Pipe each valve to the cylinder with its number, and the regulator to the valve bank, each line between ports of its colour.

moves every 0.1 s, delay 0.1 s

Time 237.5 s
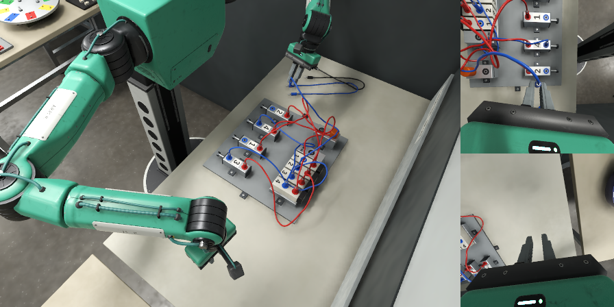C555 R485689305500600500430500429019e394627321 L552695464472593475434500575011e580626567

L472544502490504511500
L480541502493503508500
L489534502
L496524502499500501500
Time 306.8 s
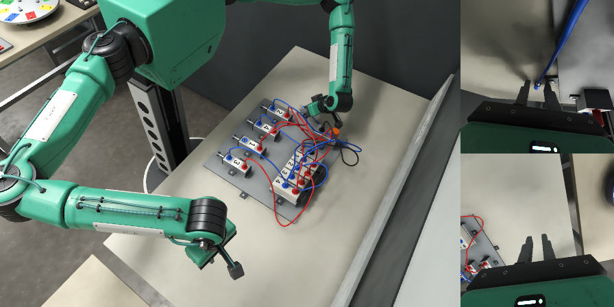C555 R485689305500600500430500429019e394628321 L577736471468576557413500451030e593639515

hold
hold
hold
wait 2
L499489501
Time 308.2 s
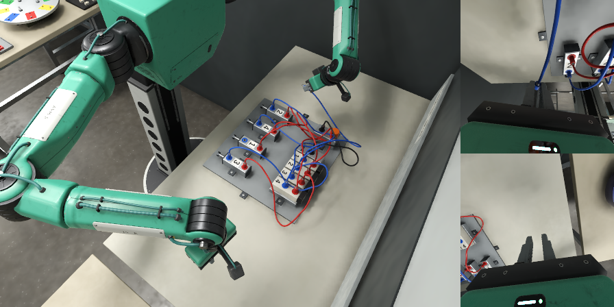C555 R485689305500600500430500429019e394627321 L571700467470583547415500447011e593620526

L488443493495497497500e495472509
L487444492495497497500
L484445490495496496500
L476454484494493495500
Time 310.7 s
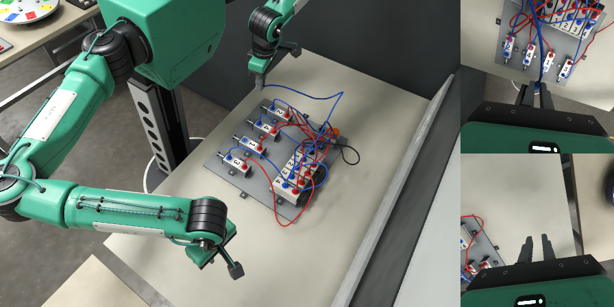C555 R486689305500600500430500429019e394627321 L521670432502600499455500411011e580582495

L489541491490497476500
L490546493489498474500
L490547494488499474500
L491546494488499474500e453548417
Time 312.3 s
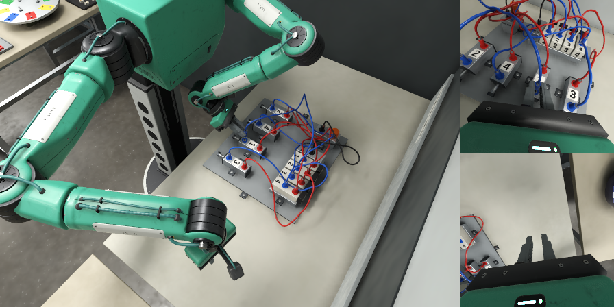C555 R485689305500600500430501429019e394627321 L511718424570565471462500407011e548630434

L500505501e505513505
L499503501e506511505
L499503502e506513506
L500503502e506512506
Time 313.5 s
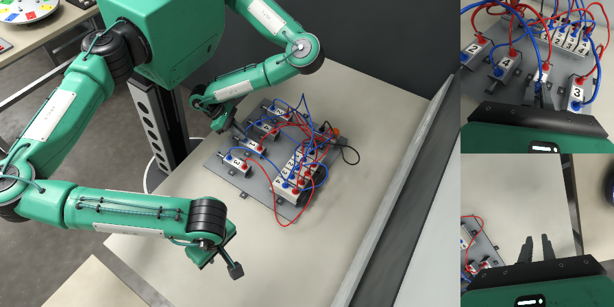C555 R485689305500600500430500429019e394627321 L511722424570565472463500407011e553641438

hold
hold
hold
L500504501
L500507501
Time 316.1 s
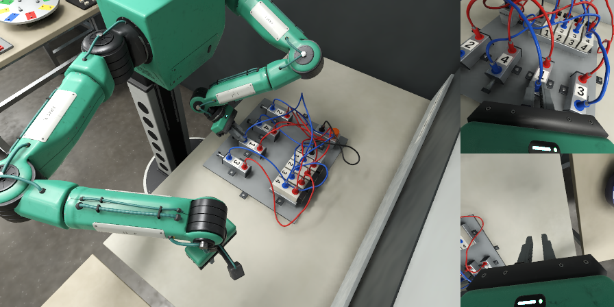C555 R485688305500600500430500429019e394627321 L511725424570566472463500407012e556649442

L499498501500500500508
hold
hold
hold
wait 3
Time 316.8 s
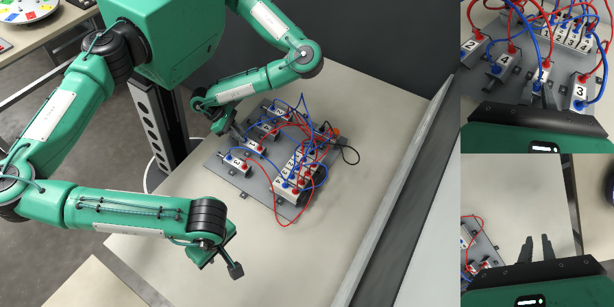C555 R485689305500600500430500429019e394627321 L510725424570566472463500407020e556649442

hold
hold
hold
L500500502
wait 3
L494493504502500507500
L487486506505500515500e517488512
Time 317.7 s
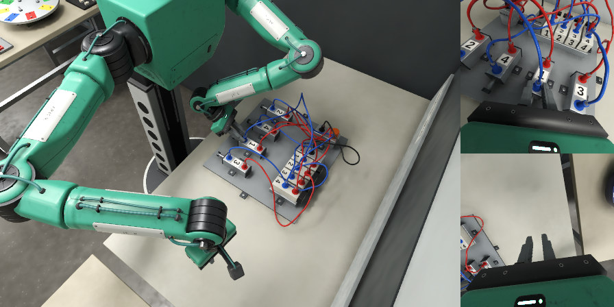C555 R485689305500600500430500429019e394627321 L510725424569567472463500407020e556649442

L483479508508500521500
L480472509510500525500
L485460507509500524500
L490450504508500522500e530476531
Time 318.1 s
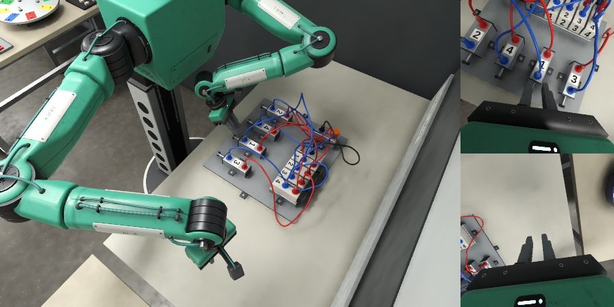C555 R485689305500600500430500429019e394627321 L503714427545588482463500407020e565644450

L495445502508500520500e527474531
L497442501507500519514e525476532
L499441502507500518500
L502443505507500517517
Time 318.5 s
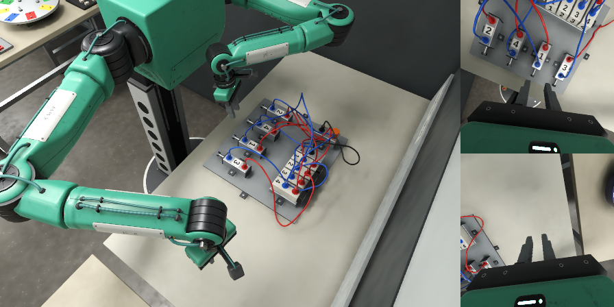C555 R485689305500600500430501429019e394627321 L501690428517598493462500407034e577634463

L516452513505502513500
L531463522503504508513
L542475529502505504500
L547483532501506501500
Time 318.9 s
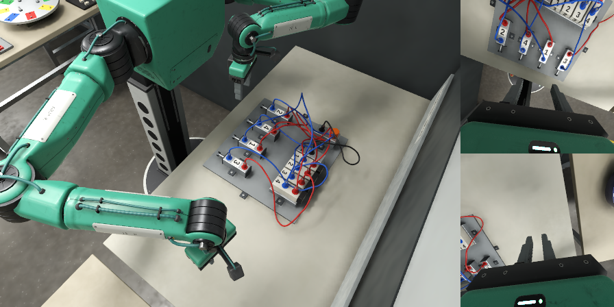C555 R485689305500600500430501429019e394627321 L508673432501600499459500409060e587627481

L549487533500507500500
L549490532500507499500
L549495532501506499500
L550498533501506500500
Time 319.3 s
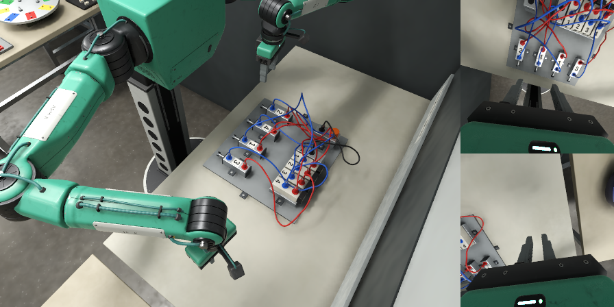C555 R485689305500600500430500429019e394627321 L531667447500600499449499414060e593626511

L550502533500506500500
L550504533500506499500
L550505533500506499500
L549505533500506500500
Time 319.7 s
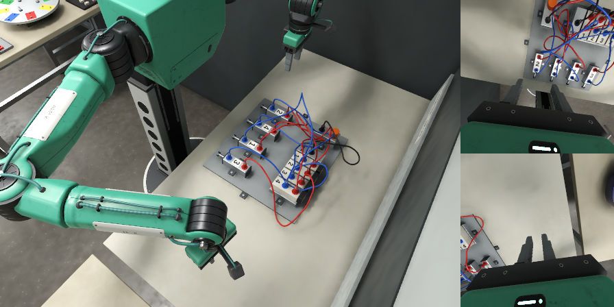C555 R485689305500600500430500429019e394627321 L553668460500600499442500419060e591629541

L550505532500506500500
L550505532500507499500
L549505532500507499500
L548504532500506499500
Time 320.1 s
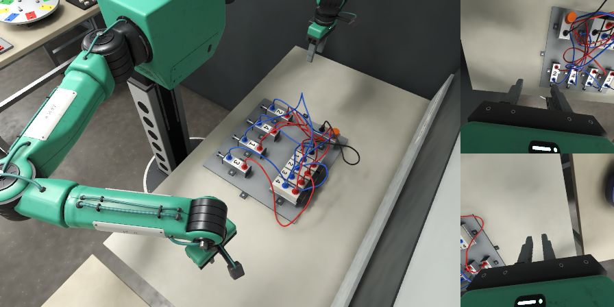C555 R485689305500600500430500429019e394627321 L575670474500600499434499425060e582630564

L547504531500506499500
L543504528500506499500
L534503522501504499500
L523502515501503499500
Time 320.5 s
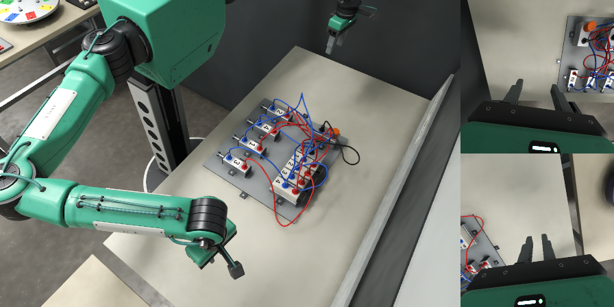C555 R485688306500600500430500429019e394627321 L595672486500600499428499430060e575630576

L512501508
hold
hold
hold
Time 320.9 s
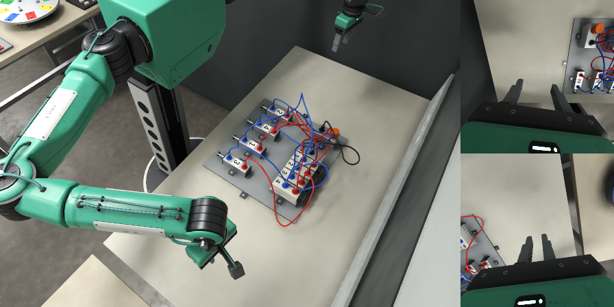C555 R486689305500600500430500429019e394627321 L600673489500600500427500432060e573630578

hold
hold
L498499500
L498498499
hold
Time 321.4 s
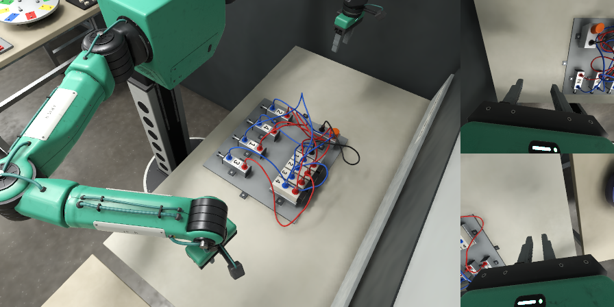C555 R486689305500600500430500429019e394627321 L599673488501600500427500432060e573630578

hold
L499500501
R499499501500500500540
hold
L499499501
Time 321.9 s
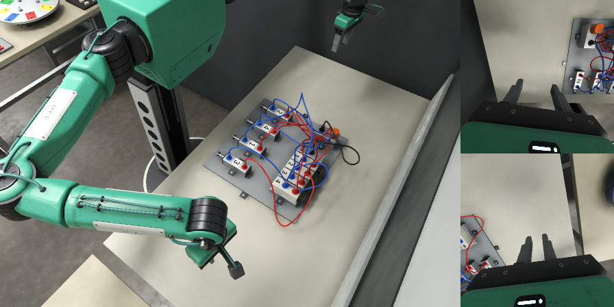C555 R486689305500600500430500429021e394627321 L599673488501600500427500432060e574630577

hold
hold
hold
hold
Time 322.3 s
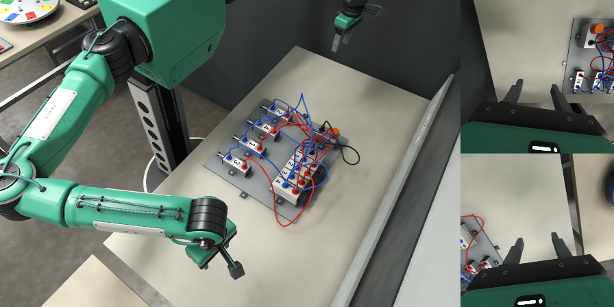C555 R485689305500600500430500429059e394627321 L599673488501600500427500432060e574630577

hold
hold
hold
hold
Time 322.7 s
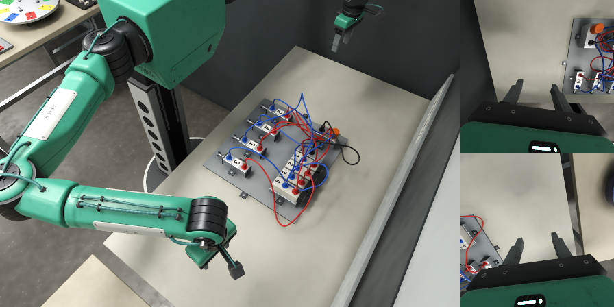C555 R485689305500600500430500429059e394627321 L599673488501600500427500432060e574630578

hold
hold
hold
hold
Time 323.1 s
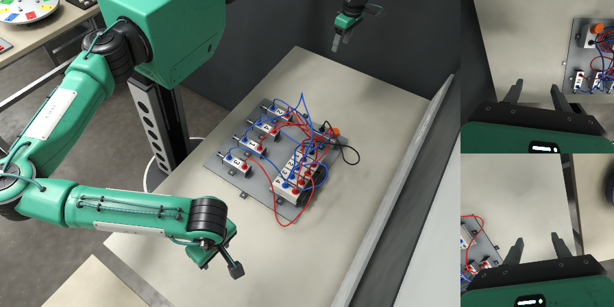C555 R485689305500600500430500429059e394627321 L599673488501600500427500432060e574630578

done
